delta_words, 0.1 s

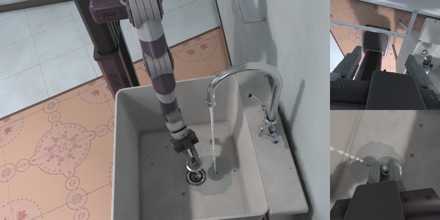R -61 1192 575, 31 77 -56, -88 1 -47, 19. L 154 732 1056, 0 100 0, 6 0 -100, 94. Camera 1871, -12 81 57, 99 15 0

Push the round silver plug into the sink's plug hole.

R left 2 down 2 near 2 cw 1 tipleft 1 close 19 L right 0
